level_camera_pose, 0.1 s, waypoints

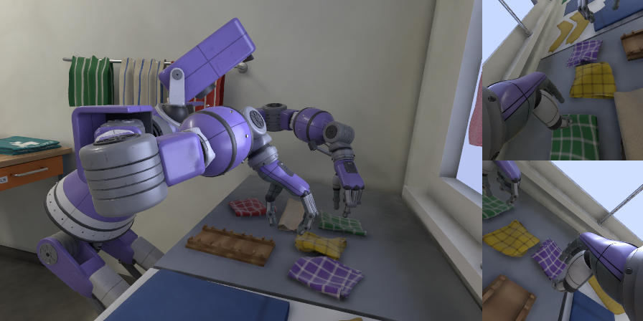R 115 263 618, 0 100 0, 96 0 -28, 45, tips 15 17 124, 21 76 125, 4 77 125, -12 77 122. L 302 303 830, -1 100 7, -21 -7 98, 20, tips 15 -23 124, 15 -71 125, 6 -44 74, -10 -40 66. Base. Camera 1157, 1 21 98, 100 -6 0
R529566404500600500596500472045t500500500i500500500m500500500r500500500 L576576457499600507479493598020t500500500i500500500m500500500r500500500 B500500500

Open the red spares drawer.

R529566405499600500596501472045 L575576457498600507480493598019 B498498505
